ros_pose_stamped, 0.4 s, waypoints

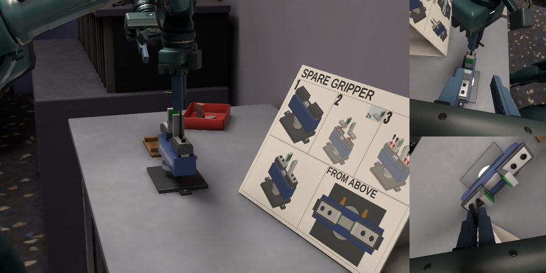R 451 35 189, 0 0 -100, 55 84 0, 5. L 435 174 265, 0 -82 -58, -100 1 -1, 42. Base. Camera 144 -1207 541, 27 91 -31, 96 -28 0
right_pose: {position: {x: 0.4505, y: 0.0349, z: 0.1892}, orientation: {x: 0.285, y: 0.958, z: -0.001, w: 0.002}}
right_gripper: {position: 0.0046}
left_pose: {position: {x: 0.4350, y: 0.1741, z: 0.2649}, orientation: {x: 0.625, y: -0.631, z: 0.325, w: 0.324}}
left_gripper: {position: 0.0425}
base: {forward: 0.0000, left: 0.0000, turn_left: 0.000}

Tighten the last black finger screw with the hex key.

right_pose: {position: {x: 0.4534, y: 0.0351, z: 0.1881}, orientation: {x: 0.684, y: 0.729, z: 0.001, w: 0.001}}
right_gripper: {position: 0.0000}
left_pose: {position: {x: 0.4354, y: 0.1742, z: 0.2646}, orientation: {x: 0.625, y: -0.631, z: 0.325, w: 0.324}}
